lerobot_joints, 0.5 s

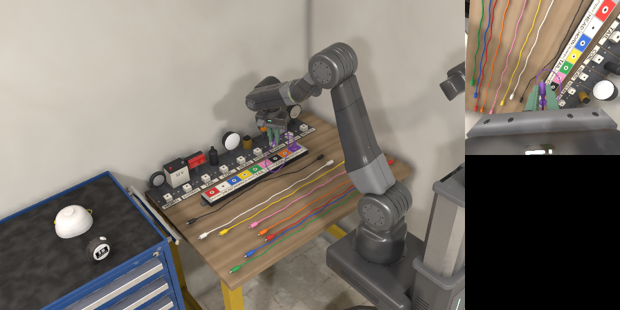R joints -9 34 83 -7 61 70, 577 -12 208, 6 -10 -99, 85 53 0, 13. Torso joints 465. Base. Camera -547 873 1205, 68 -42 -59, -58 -81 -9
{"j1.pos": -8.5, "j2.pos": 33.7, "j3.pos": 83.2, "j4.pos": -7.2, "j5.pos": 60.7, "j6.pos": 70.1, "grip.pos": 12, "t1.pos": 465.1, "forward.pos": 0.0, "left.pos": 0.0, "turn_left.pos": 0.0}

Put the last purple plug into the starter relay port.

{"j1.pos": -8.8, "j2.pos": 44.2, "j3.pos": 73.5, "j4.pos": -24.5, "j5.pos": 52.9, "j6.pos": 72.4, "grip.pos": 0, "t1.pos": 465.1, "forward.pos": 0.1, "left.pos": 0.0, "turn_left.pos": 0.0}
